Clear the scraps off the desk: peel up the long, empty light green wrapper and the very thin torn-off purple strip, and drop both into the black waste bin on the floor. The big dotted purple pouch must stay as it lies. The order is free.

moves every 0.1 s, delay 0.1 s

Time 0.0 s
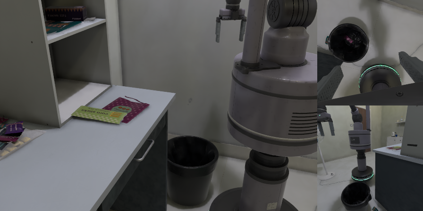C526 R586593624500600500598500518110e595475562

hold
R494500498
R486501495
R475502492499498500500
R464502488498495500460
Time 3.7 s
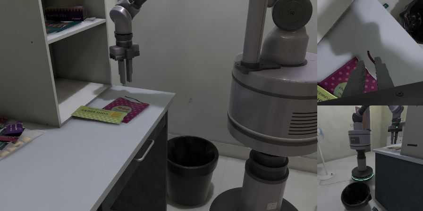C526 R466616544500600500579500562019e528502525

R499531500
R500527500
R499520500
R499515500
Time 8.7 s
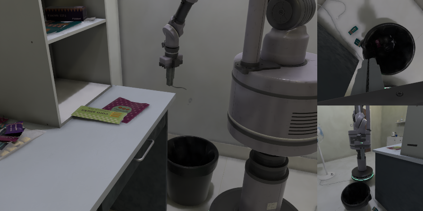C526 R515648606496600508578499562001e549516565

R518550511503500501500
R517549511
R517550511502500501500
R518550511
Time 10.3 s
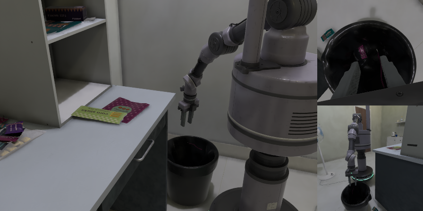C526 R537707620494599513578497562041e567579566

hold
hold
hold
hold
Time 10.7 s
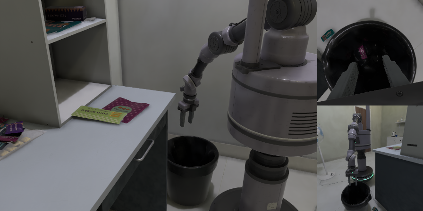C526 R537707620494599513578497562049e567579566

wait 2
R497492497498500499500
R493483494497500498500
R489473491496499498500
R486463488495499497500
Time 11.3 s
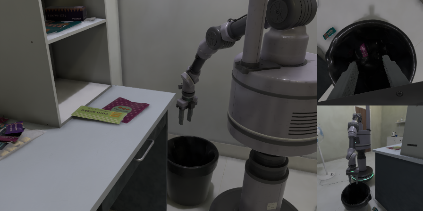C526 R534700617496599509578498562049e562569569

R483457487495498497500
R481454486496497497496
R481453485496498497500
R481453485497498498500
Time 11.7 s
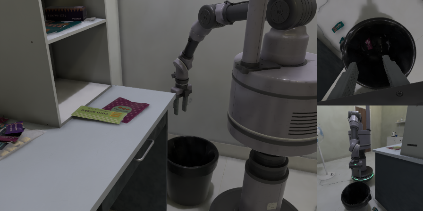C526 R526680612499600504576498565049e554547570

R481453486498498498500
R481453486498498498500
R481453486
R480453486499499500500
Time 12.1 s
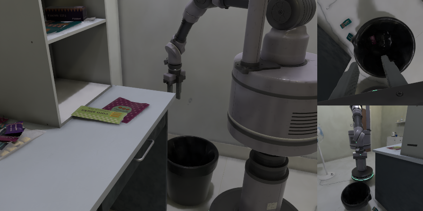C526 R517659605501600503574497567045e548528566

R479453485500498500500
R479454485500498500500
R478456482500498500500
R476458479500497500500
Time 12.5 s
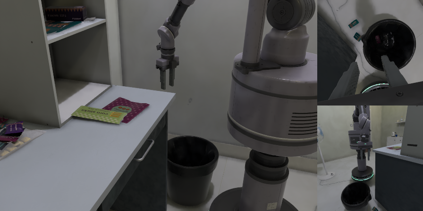C526 R509641600500600505573497569045e546514561

R474461476501496501500
R472465473501496501500
R471470469500495500500
R470474466500495500500
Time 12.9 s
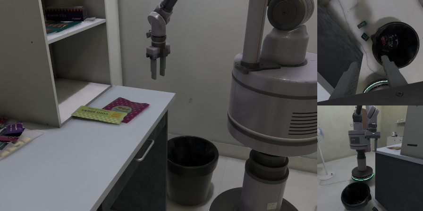C526 R496623586498600507568496574045e542499548

R470479463500494501500
R470483460500494501500
R469488459500493501500
R469492458500493501500
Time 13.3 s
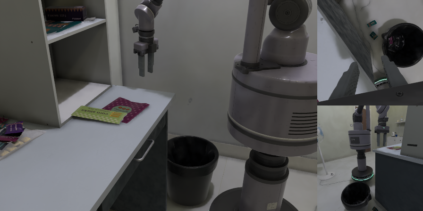C526 R482615569497600508560496580045e537494536

R470497457500493500500
R470499457499493500500
R470500457499494501500
R470500457500494502500
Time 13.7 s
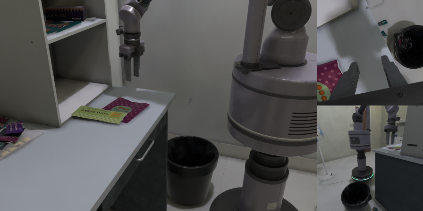C526 R470614552496600508553495585045e532496528

R470501456500494502500
R469500457500494503500
R469500457500494504500
R469500457500494504500
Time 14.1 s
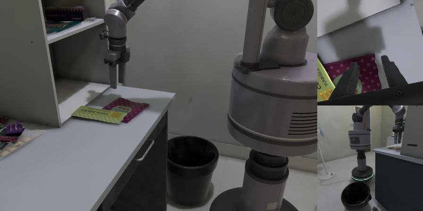C526 R455614531492599508544496590045e526502514

R469501457500494504500
R469500457500494505500
R471500460500495506500
R474500464499496506500
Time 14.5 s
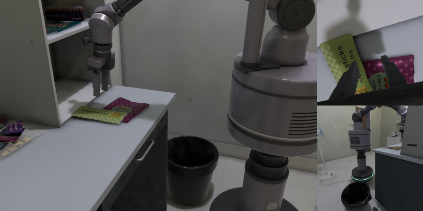C526 R442614512485599508537498593045e522509504

R480500473499498504500
R487500483500499503500
R493501492
hold
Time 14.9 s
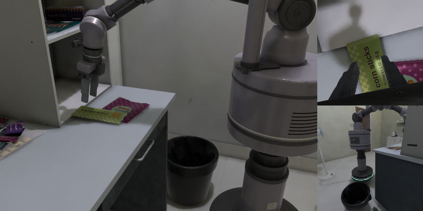C526 R436614503481598508535499594045e521513499

R499500500
hold
R499501500
R497507501499498500500
R494514503500496500500
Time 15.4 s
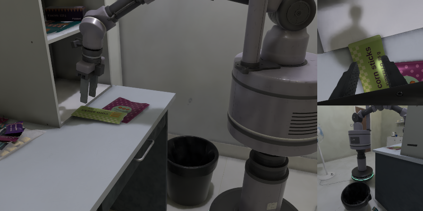C526 R435615503481598507534500594045e520515500

R493522504500494500500
R493527503500493501500
R495524502500495501500
R498519501
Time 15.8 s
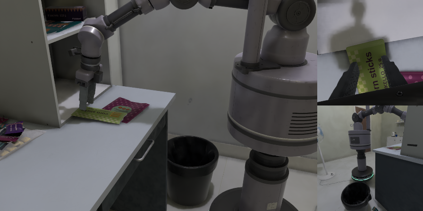C526 R432625504480598506526500597045e518526501

R499514500
R500510500
R500505500
hold
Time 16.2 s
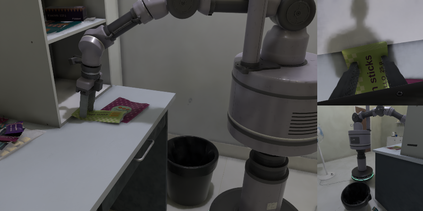C526 R432630504480598505525500597045e518529501

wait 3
R500503500500500500490
R500503500500500500490
R500503501500500500490
hold
R500503500500501500490
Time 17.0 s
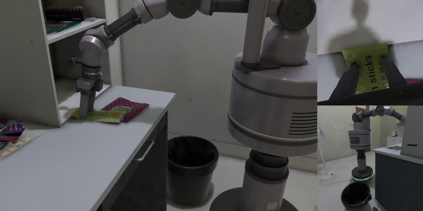C526 R432630504479598505525500597035e518529501

R500503500500501500490
R500503500500500500490
R500503500500500499490
R500504500500500499491
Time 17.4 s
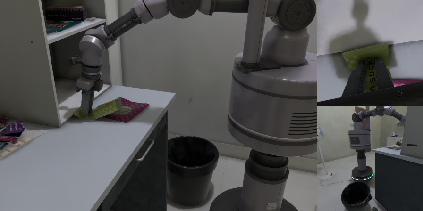C526 R432630504479598505525500597018e518529501

R500504500500500500491
R501504501500500500495
R501502500500500500495
R501496500
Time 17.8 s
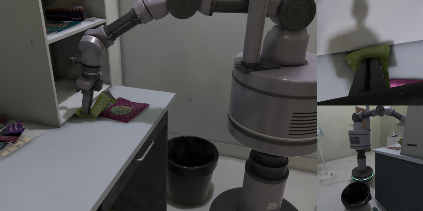C526 R432630504480598505525500597003e518529501

R502487499
R507476500500500498500
R512468500499500495500
R520469501498500492500
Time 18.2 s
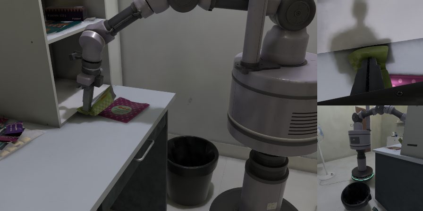C526 R434622504481598505525500597002e519520501

R527474501497500490500
R525481501498500491500
R518488501499500494500
R510495501499500496500
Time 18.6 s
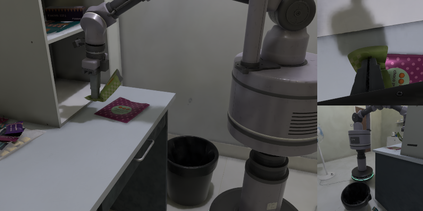C526 R444612505492600502525500597002e522510502

hold
hold
hold
hold
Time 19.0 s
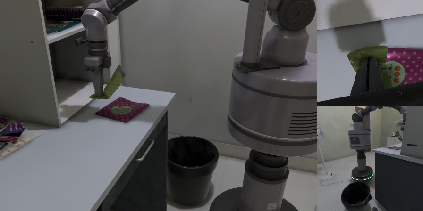C526 R446611505495600501525500597002e522510503

hold
R505499508
R511498517
R518497528
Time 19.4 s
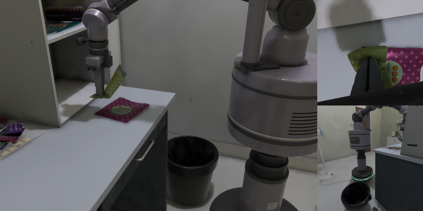C526 R448611509495600501525500597001e523507505

R524497536
R528496542
R529496544
R530498545
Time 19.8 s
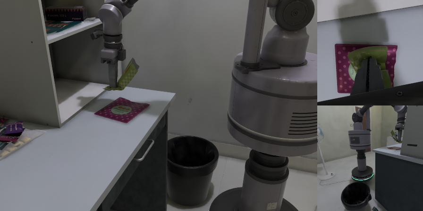C526 R460609526494600501525501597001e529496514

R531500545500500498500
R531503545
R531506545
R531509544
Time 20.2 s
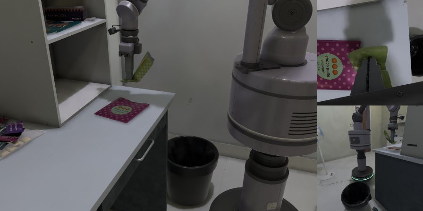C526 R473610546495600500525501597001e535491526

R531512543
R531515542501500498500
R531518541
R531523539
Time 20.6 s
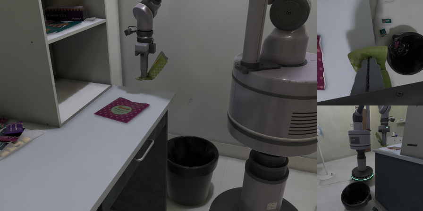C526 R486616563497600500525501597001e538492534

R531527537
R529530535
R528533533501501499500
R527536530
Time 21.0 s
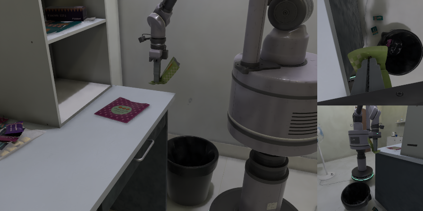C526 R501630581497600500525501597001e542500549

R526539528500500499500
R525541526
R524543523501500499500
R523545520
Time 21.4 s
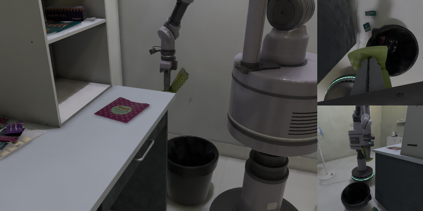C526 R511646591499600499526501597001e544510558

R521547518
R520549516
R519549514
R518550513501500499500
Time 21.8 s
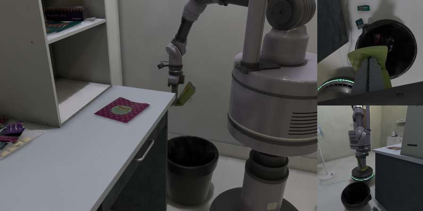C526 R521669599499600499525501597002e549533567

R517551512
R516551511
R517550511
R516548511
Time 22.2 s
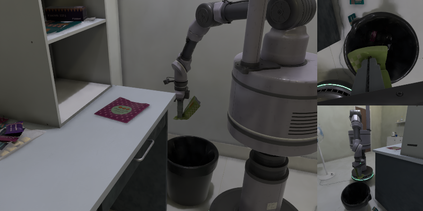C526 R529692604500600499525501597002e555557569

R514543510
R510533507
R507522505501500501540
R503512503501500501540
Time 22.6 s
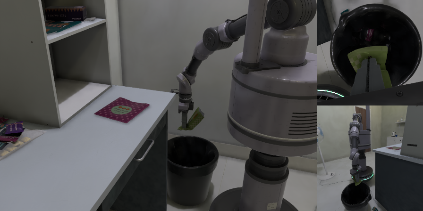C526 R534706607500600499525501597002e562577565

R500504501501500500540
R499501501501500500540
R499500501501500500540
R500500500501500500525
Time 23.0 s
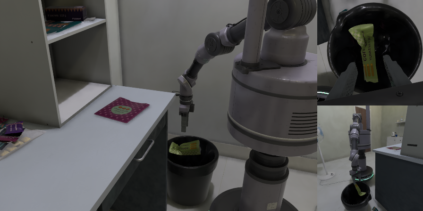C526 R534707608500600500526500597072e563579564

hold
hold
hold
hold
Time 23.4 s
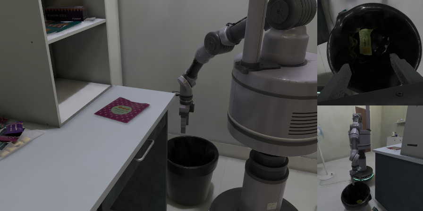C526 R534707608500600501526499597077e563578564

hold
R500492499
R501481497
R503469495
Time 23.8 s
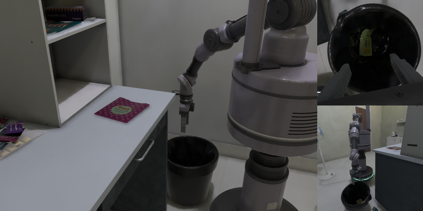C526 R534703607500600501525499597077e560571567

R504461493
R504458492
R504459493
R503468494
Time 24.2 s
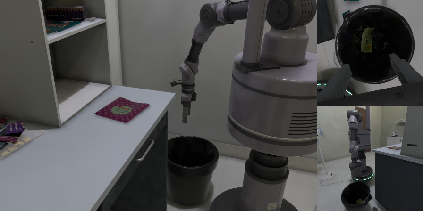C526 R536685604499600502525499597077e557546573

R502479496
R501490498
hold
hold
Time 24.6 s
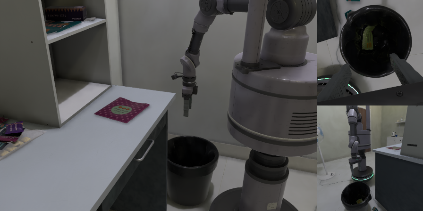C526 R537680603500600501526499597077e556540573

hold
hold
hold
hold
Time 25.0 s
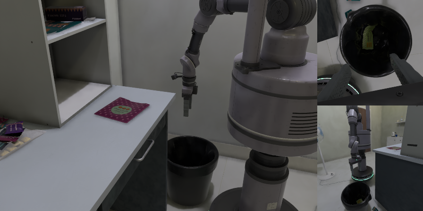C526 R537680603500600501525499597077e556540573

hold
hold
hold
hold
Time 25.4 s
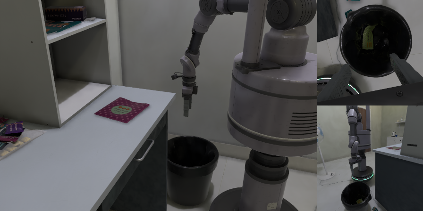C526 R537680603500600501525499597077e556540573

done
